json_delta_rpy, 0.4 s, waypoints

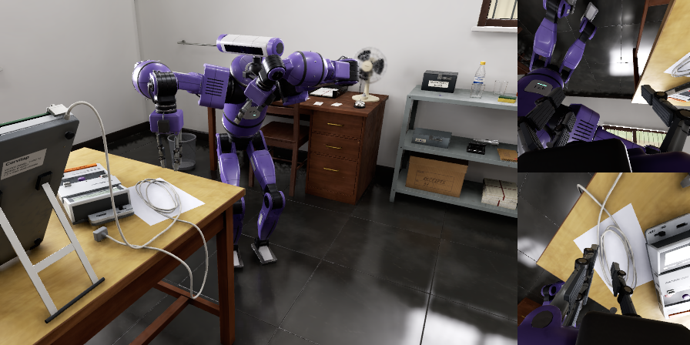R 649 -430 920, 2 -1 -100, -26 -97 0, 32. L 420 -121 999, -56 -27 -78, 69 -68 -25, 128. Camera 1815 -474 1376, -88 26 -40, 28 96 1

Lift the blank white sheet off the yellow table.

{"right": {"position": {"x": 56.9, "y": 14.7, "z": -45.3}, "rotation": {"roll": -0.2, "pitch": -0.9, "yaw": -2.9}}, "left": {"position": {"x": -3.8, "y": -22.2, "z": 10.4}, "rotation": {"roll": 4.0, "pitch": 12.2, "yaw": 13.0}}}
